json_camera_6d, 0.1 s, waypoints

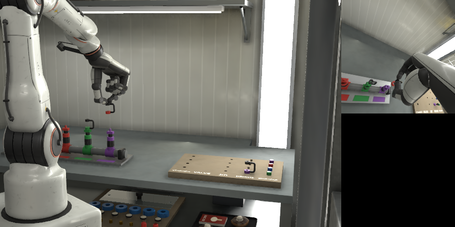R -219 -32 1568, 1 98 19, 59 -16 79, 0, tips 24 51 155, 26 80 157, 9 64 89, -14 61 80, -31 59 73. Base. Camera 472, 1 -98 -19
{"arm": {"position": [-0.219, -0.032, 1.568], "rotation": [-0.810, -0.109, 0.577, 0.587, -0.160, 0.794], "gripper": 0.000, "thumb": [0.024, 0.051, 0.155], "index": [0.026, 0.080, 0.157], "middle": [0.009, 0.064, 0.089], "ring": [-0.014, 0.061, 0.080], "little": [-0.031, 0.059, 0.073]}, "base": [0.000, 0.000, 0.000]}

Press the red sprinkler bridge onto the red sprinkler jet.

{"arm": {"position": [-0.277, -0.048, 1.585], "rotation": [-0.814, -0.121, 0.568, 0.580, -0.147, 0.801], "gripper": 0.000, "thumb": [0.025, 0.060, 0.151], "index": [0.027, 0.071, 0.153], "middle": [0.009, 0.064, 0.089], "ring": [-0.014, 0.060, 0.079], "little": [-0.030, 0.059, 0.073]}, "base": [0.000, 0.000, 0.000]}
